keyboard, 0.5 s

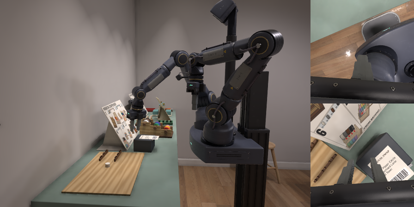R -123 310 1212, -13 98 16, 77 0 64, 34. L 189 147 984, -3 100 -4, 52 5 85, 0. Base. Camera 444, 0 13 99, 100 0 0

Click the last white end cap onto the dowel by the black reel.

R> a44 f23 s129 i11 q14 j12 L> d18 r22 s45 i2 q7 l1
